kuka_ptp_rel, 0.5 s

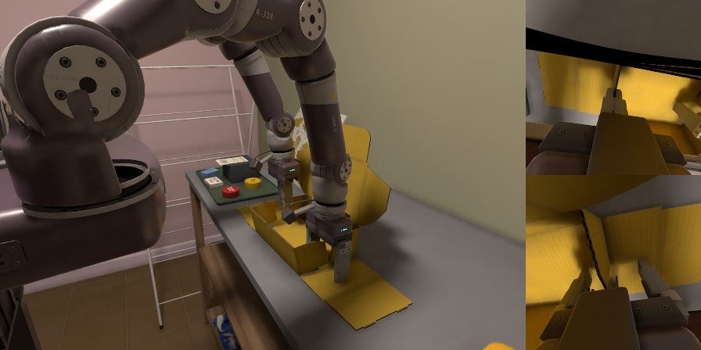R joints -11 55 30 77 0 18 14, 461 -112 865, 0 0 -100, -7 -100 0, 85. L joints -10 51 25 77 -2 22 7, 508 109 920, 8 -1 -100, -8 -100 0, 3. Torso joints 841. Base. Camera 59 -542 1272, 47 82 -33, 86 -51 -3

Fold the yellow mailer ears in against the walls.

R: PTP_REL {A1 -0.08, A2 -0.85, A3 0.16, A4 0.65, A5 -0.10, A6 -0.13, A7 -0.24}
L: PTP_REL {A1 -0.01, A2 -0.04, A3 0.15, A4 0.19, A5 -0.22, A6 -0.14, A7 0.00}
L: GRIP(0.0)
